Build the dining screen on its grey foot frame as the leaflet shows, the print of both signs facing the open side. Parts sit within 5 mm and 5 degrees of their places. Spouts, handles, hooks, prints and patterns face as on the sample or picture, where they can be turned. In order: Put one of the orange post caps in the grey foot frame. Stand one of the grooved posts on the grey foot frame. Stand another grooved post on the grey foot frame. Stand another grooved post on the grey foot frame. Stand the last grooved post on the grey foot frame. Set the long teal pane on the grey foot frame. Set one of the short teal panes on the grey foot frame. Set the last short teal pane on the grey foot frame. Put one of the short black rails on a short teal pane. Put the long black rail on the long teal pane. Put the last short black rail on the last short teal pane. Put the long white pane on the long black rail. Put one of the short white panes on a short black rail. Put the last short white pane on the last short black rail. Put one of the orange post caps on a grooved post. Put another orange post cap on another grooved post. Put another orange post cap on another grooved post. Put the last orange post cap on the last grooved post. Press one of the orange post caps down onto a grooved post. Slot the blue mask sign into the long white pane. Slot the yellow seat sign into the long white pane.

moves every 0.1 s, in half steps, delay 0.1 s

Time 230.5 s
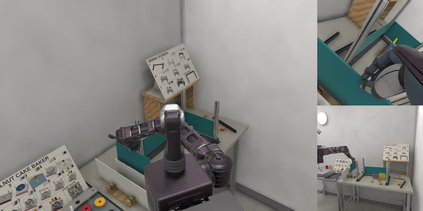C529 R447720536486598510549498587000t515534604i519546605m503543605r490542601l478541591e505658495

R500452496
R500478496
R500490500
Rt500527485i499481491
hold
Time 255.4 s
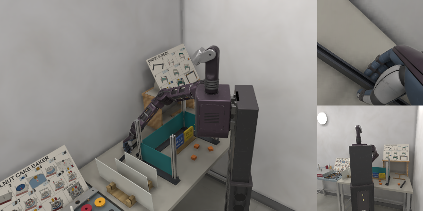C529 R430780605505596474412517544023t513522604i518557605m503557605r489558602l477559591e498689617

Rt500503500i500496500m500495500r500494500l500495500
Rt500503500i500496500m500495500r500494500l500495500
Rt500503500i500495500m500495500r500494500l500495500
Rt500499500i500495500m500499500r500494500l500495500
Ri500495500r500498500l500495500
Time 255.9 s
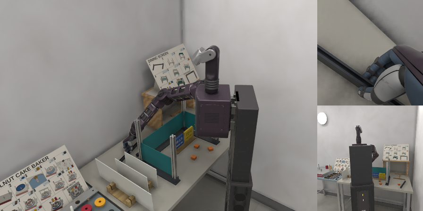C529 R430780605505596474412517544011t513525605i518550605m503549606r489548603l477550592e498689617

Rt500503499i500499499m500498499r500498499l500496500
Rt500511498i500498499m500497499r500498499
Rt501516495i500496498m501495498r500497499
Rt501517495i499493498
Rt501515495i499492497m501495498l500499500
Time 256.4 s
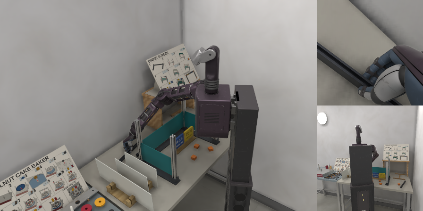C529 R430780605505596474412517544009t513527604i518549605m503548605r489547603l477545592e498689617

Rm500495498r501496498
hold
hold
R502488498500498500500
R502476498500496500500
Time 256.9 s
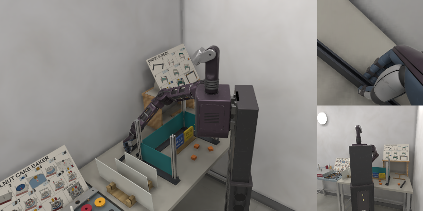C529 R430780605505596474412517544008t513527604i517548605m503547605r489546602l477544592e498689617

R500458498500494500500r500498499e500464520
R502448498500492500500e500458524
R500450498500492500500e502460522
R502464498
R502482498500498500500
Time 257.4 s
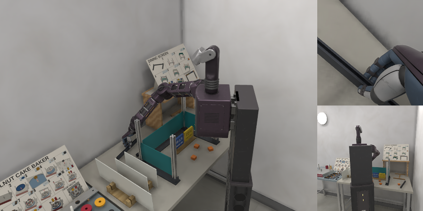C529 R430770605507596474410517539008t514527604i517549605m503547605r489545602l477544592e498681622

R502492498t499514495
hold
hold
hold
R502486498500496500500
R502468498500492500500
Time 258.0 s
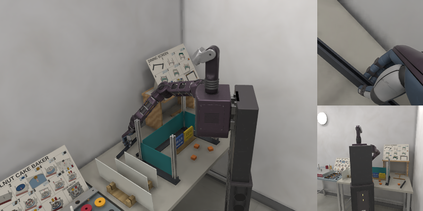C529 R430769605507596474409517539008t514527604i517549605m503547605r489545602l477544592e498680623

R500438498500484502500
R502414498500478502500t498514496i500491497r501499500
R502394498500472504500
R502384498500470502500
R502380496500468502500
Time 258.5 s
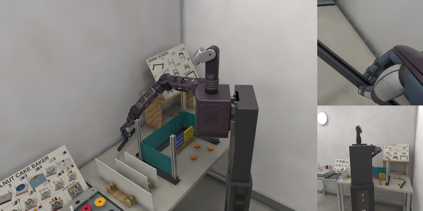C529 R430751605509597476404515523008t513527604i518549605m503548605r490546603l477544592e501669629

R500376496500466502500
R502378496500466504500
R502380496500468504500
R502380496500468502500
R502380494500468502500
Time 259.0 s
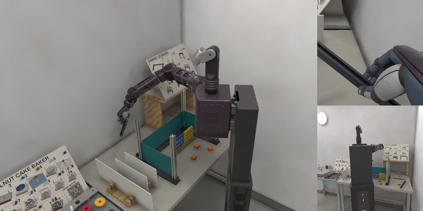C529 R430721605512597479401512497009t513527605i518549605m503548605r490546603l477544592e508656635

R507380489500466502500
R517384481500464504500e510460503
R532394468500460504500e516460505
R545410452500458504500
R559432435500460504500
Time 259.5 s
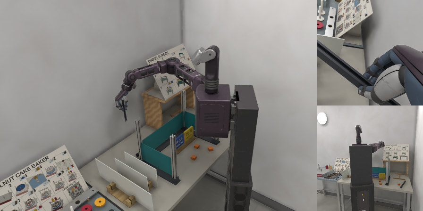C529 R433696602515597483405510470009t513527605i518548605m503548605r490546603l477544592e512647637

R570454424502462502500
R582476416502464502500
R586492413500466502500e521492510
R588504411500466502500e515494507
R586510411500468502500e508494503
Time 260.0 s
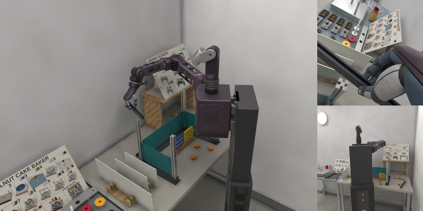C529 R452686583516598490421507439009t513527605i518548605m503548605r490546603l477544592e517643639

R585516409500468502500e498498498
R582522412498468502500e492498495
R578526418498468502500e485500491
R571528426500472500500e481502491
R554522444500480500500
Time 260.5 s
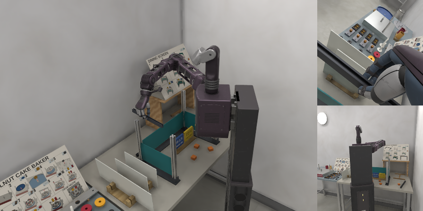C529 R471690563516599495440506420009t513527605i518548605m503548605r490546603l477544592e516642638

R535516461500488500500
R517508481
hold
hold
hold
hold
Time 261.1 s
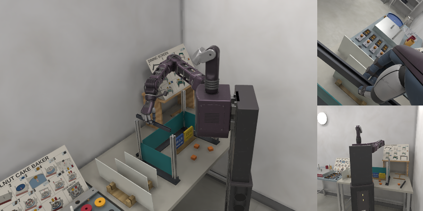C529 R477693557516599497446506416009t513527605i518548605m503547605r490546603l477544592e513642637

R502500498500498500500
R500500496
hold
hold
hold
R500500498502504500500
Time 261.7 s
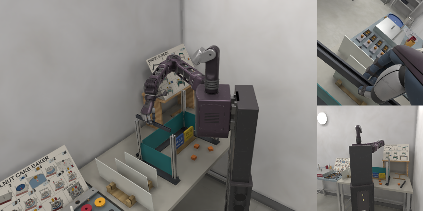C529 R477693557516599497447506416009t513527605i518548605m503547605r490546603l477544592e512642636

R500502500506508502500
R502516500506508502500
R506530496506504502500
R513530489504502502500
R517522485
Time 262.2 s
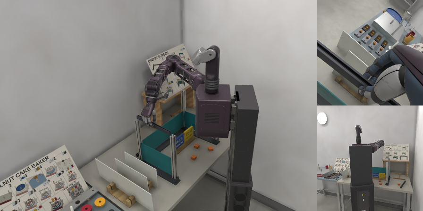C529 R477697557516599500443509418009t513527605i518548605m503548605r490546603l477544592e512642636

R515522487500500500500
R509532491
R500546498498500498500
R494558502498500496500e492530501
R492570503501500492500e483532493
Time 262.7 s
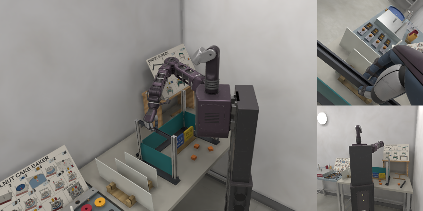C529 R479704555515599500443509418009t513527605i518548605m503548605r490546603l477544592e510646635

R492574499505500490500e475532486
R494578494509502489500e468538478
R495582492511502489500e464536473
R495582492513500487500
R495578492511500487500
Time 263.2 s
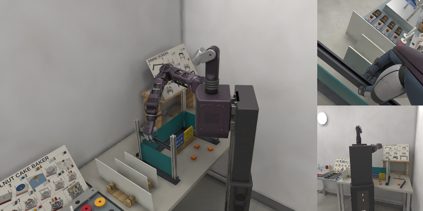C529 R478725555525597505443519420009t513527605i518548605m503548605r490546603l477544592e503654631

R496564494509500489500
R498544496506500494500
R500522498504500498500
R502506498
hold
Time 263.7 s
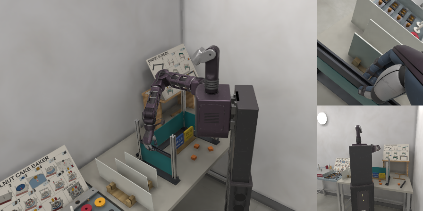C529 R477737555532594510445527421009t513527605i518548605m503548605r490546603l477544592e497661626

hold
hold
R502502498
R504506498502500502500
R504508498t500515495i500492497r500498499
R504504498502500502500
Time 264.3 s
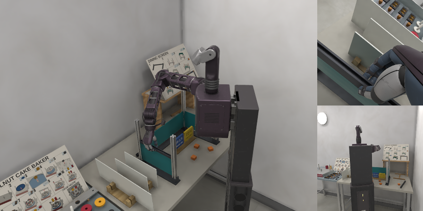C529 R477737555531594511445527421009t513527605i518548605m503548605r490546603l477544592e497662626

R504502500
R506500502
R506500504500500502500
R506500504
R506500502496500504500
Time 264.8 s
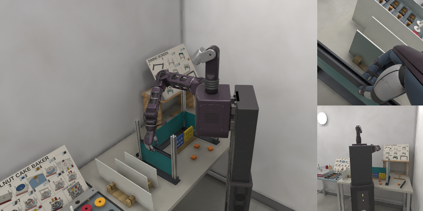C529 R478738555530595511445527421008t513527605i518548605m503547605r490546602l477544592e497662626

R504500502491500509500
R504500502485500515500
R504500504481498517500
R506502502483498513500
R502504500486500507500
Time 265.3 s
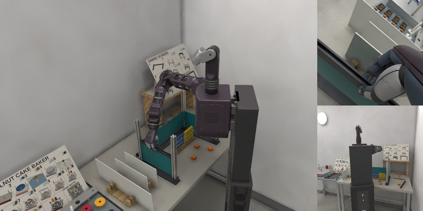C529 R479738556520598501443513419008t513527605i518549605m503548605r490546602l477544592e503665631

R500508496492500501500
R498512498494500496500
R498510498
hold
hold
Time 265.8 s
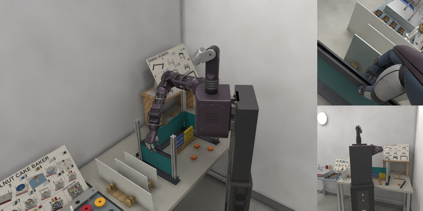C529 R478740556520598495443508418008t513527605i518548605m503547605r490546602l477544592e506667633

R500500500
R498500500
hold
R498500498
hold
hold
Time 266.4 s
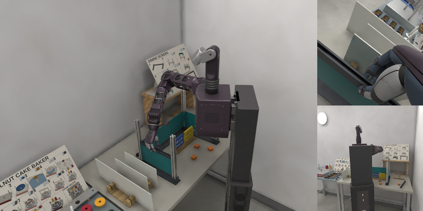C529 R478740556520598495443508418008t513527605i518548605m503547605r490546602l477544592e505667633

hold
Rt500508498i499496499m500497499r500499500
Rt499500500i500499500m500499500r500499500
Rt500498500i500502500m500502500r500502500l500502500
Rt500496500i501504500m500504500r500504500l500505500
Rt500493500i500509500m500511500r500513500l500512500
Rt500495500m500509500r500511500
Rt499498500m500505500
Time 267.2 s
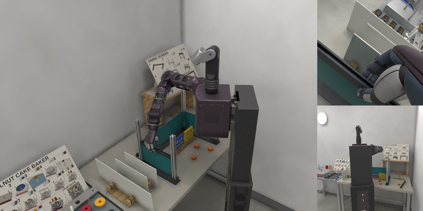C529 R478740556520598495443508418022t513521605i519555606m503555605r489554603l477552592e505667633

Ri499501500r500502500l500505500
Rt500501500l500504500
hold
hold
hold
R502488498i500501500m500501500
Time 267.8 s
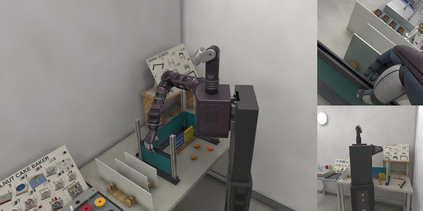C529 R478740556520598495443508418024t513520605i518558606m503558605r489559603l477560592e505667633

R502472500e502478504
R504450506500506498500e511464511
R511440513502512494500
R516450527503522488500
R523472538503528482500
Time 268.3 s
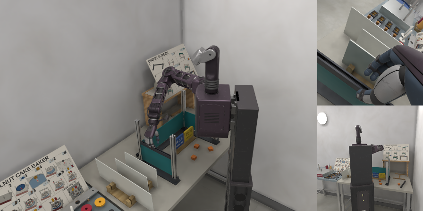C529 R479731558522597495439510421025t513521605i518558606m503558605r489559603l477560592e507661635

R526486546502532480500
R526490546504534480500
R523488544504534480500
R525490542504532480500
R523490542505530482500
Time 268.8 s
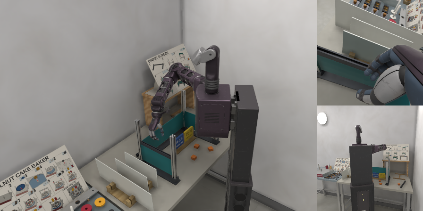C529 R485727570536593489423523441025t513521605i518558606m503558605r489559603l477560592e518658642

R521492537505528484500
R516492527503520488500
R509494515501514492500
R505498508
hold
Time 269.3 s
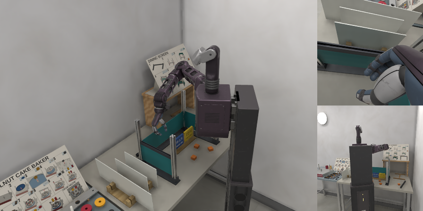C529 R489725577543589483416533457025t513521605i518558606m503558605r489559603l477560592e528657646

R500500498
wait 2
B496498500
B484494500
B469488499
B458483499
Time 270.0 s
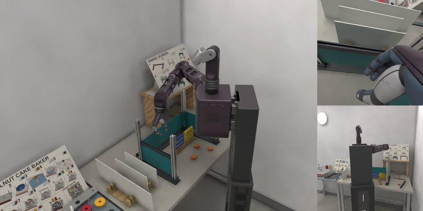C529 R491726577544588483416533457025t513521605i518558606m503558605r489559603l477560592e531657646

B454481498
B459483499
B470488499
B487495500
hold
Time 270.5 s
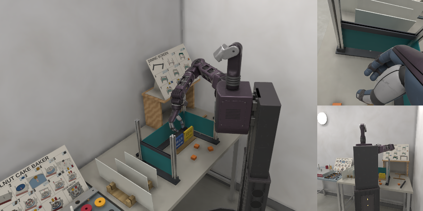C529 R514725582543589483416532457025t513521605i518558606m503558605r489559603l477560592e553657651

hold
hold
hold
hold
hold
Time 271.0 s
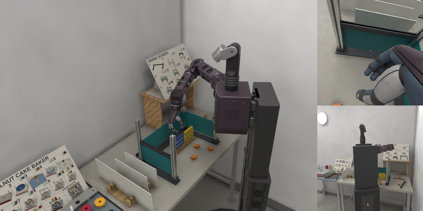C529 R514725582543589483416533457025t513521605i518558606m503558605r489559603l477560592e553657651

hold
hold
R490502507502504498500
R477504520504508498500
R455508538506516496500
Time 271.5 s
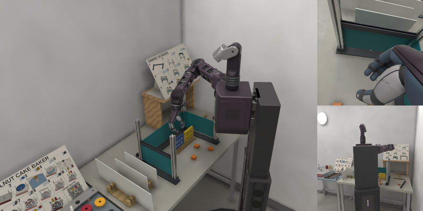C529 R514725583543588483416533458025t513521605i518558606m503558605r489559603l477560592e553657651

R434512555510524493500
R419514568511528491500
R411516575513532491500
R410516577513532491500e458496481
R410516577513532491500e456496479
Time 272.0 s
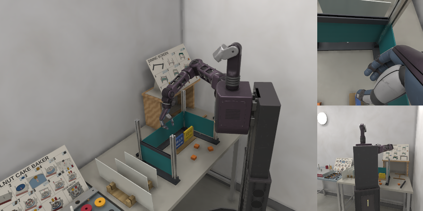C529 R498728597545587480412541478025t513521605i518558606m503558605r489559603l477560592e549657649

R408518579513532491500e446502472
R412526577513534491500
R411534575515534493500
R413542571518534495500
R418556562518534495500
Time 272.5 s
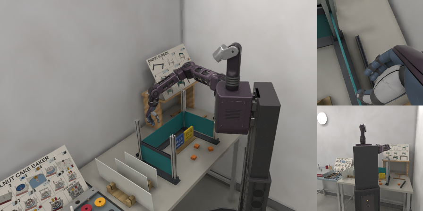C529 R476734616547585476413549507025t513521605i518558606m503558605r489559603l477560592e536659642

R424570558518534497500
R444586548520534496500
R471592538522534500500
R512588527522534502500e488538477
R550578520524534504500e515510515
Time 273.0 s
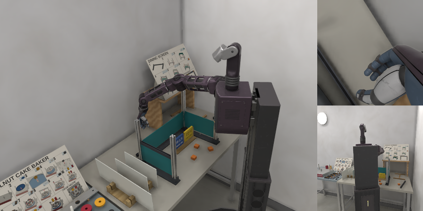C529 R460752630544587475422550538025t513521605i518558606m503559605r489559603l477560592e521673627

R583562514522532502500e542494545
R593544507518528503500e554498556
R576524500512520503500e550498546
R550512498508514503500e530498528
R524504496
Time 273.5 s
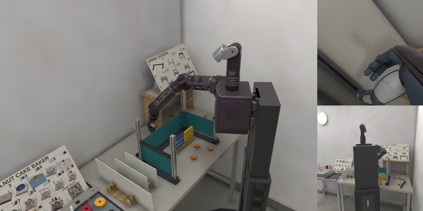C529 R476766634536591480433540563025t513521605i518558606m503559605r489559603l477560592e529674635

R508502497502502500500
hold
hold
R502498498
R502502498
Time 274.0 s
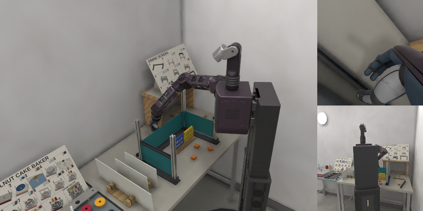C529 R479767633535592481435538566025t513521605i518558606m503559605r489559603l477560592e531674637

R502510498
R502524498
R502536498
R502540500
R502540498
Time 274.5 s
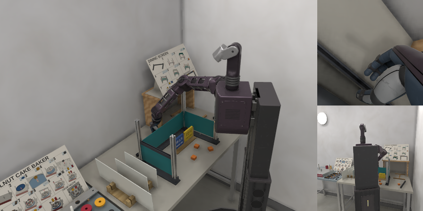C529 R479772633535592481435539565025t513521605i518558606m503559605r489559603l477560592e530677635

R502532498
R502524498
R502516498
hold
hold
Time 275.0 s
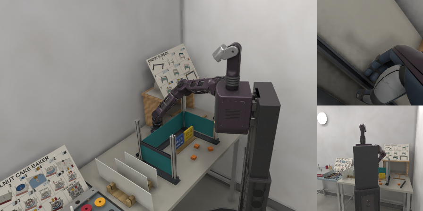C529 R479779633535592481435539565025t513521605i518558606m503559605r489559603l477560592e529683632

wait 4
R502496500
hold
hold
hold
Rt500506500i500494500m500495500r500494500l500495500
hold
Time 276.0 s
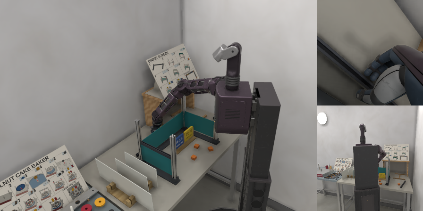C529 R479779634535592481435539566025t513521605i518558606m503559605r489559603l477560592e529683632

Rt500506500i500493500m500494500r500494499l500495500
Rt500506500i500493500m500494500r500494499l500495500
Rt500505500i500493500m500494500r500494500l500495500
Rt499502499i500497499m500494499l500495500
Rt500505498i500496498m500499499r500494500l500493500
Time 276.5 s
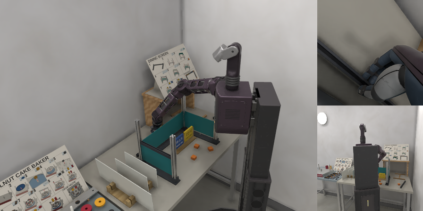C529 R479778634535592481435539566010t513527605i518550606m503550606r489549602l477552592e529683632

Rt501512496i500494498m500499499
Ri500495499r500498499
Rt501511497r500498499
hold
Rt501507498i499495498m500499499l500499500
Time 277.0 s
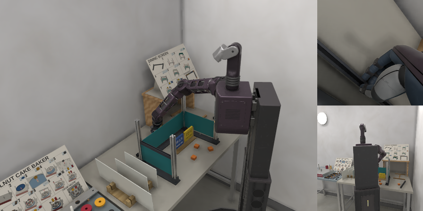C529 R479778634535592481435539565005t513531604i518548606m503549605r489545602l477545592e529682632

hold
hold
Rt500503499i500498499
Rt500501500i500500501m500501501r500501500l500501500
Rt500498500i500503501m500503501r500503500l500503500
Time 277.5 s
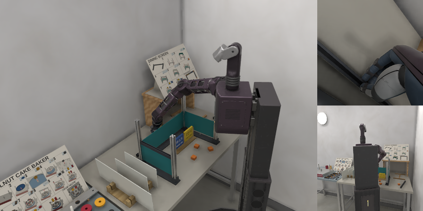C529 R479778634535592481435539565003t512532604i517547605m503548604r489545602l477544592e529682632

Rt500496500i500505500m500505500r500505500l500505500
Rt500491500i500510499m500507500r500511500l500510500
R502502498t500490500i500507499l500508500
Rt501491501l500507500
Rt500497500l500505500
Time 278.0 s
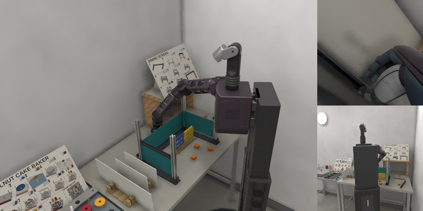C529 R479779634535592481435539566019t512524604i517556605m503555605r489554602l477553592e529683632

Rt500501500
Rt500502500
hold
hold
hold
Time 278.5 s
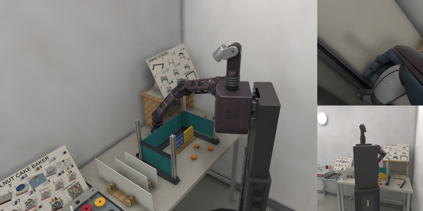C529 R479779634535592481435539566022t513522604i517557605m503556605r489556602l477558592e529683632

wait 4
R502498496498500502500
R502500496
R504500496498502502500
hold
R504500496498500504500
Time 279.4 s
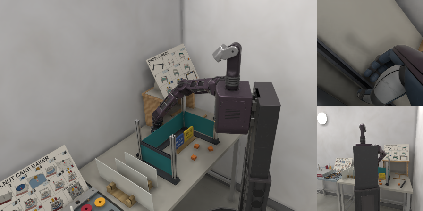C529 R480779633534592480435539565021t513522604i517557605m503556605r489556602l477558592e529683632

R502500494498500504500
R504500494498500504500
hold
R504500496498500502500
R502500496498502504500
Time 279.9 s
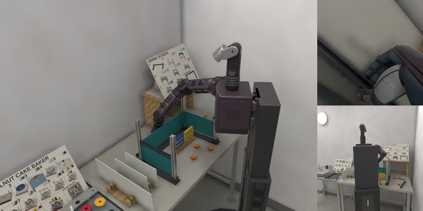C529 R480779633531592478434538565021t513522604i517557605m503556605r489556602l477558592e531683633

R504500496
R504502496498500502500
R502504498
hold
hold
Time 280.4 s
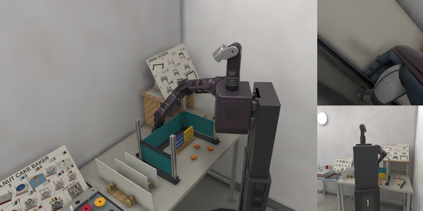C529 R480780632530593477434538565022t513522604i517557605m503556605r489556602l477558592e531683634

hold
Rt500505500i500496500m500496500r500495500l500495500
hold
Ri500496500m500495500r500495500l500495500
Rt500504500i500496500m500495500r500495500l500495500
Rt500499500i500496500m501500500r500495500l500495500
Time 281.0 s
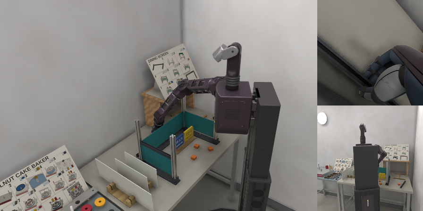C529 R480780632530593477434538565014t513526604i517553605m503552605r489551602l477553592e531683634

Ri500495500m500501500r501495500l500495500
Rt500504499i500499500m500498500r501499500
Rt501512497i500498499m500496499r500499499
Rt501517495i500496498m500495498r500498499
Rt501517495i500493497
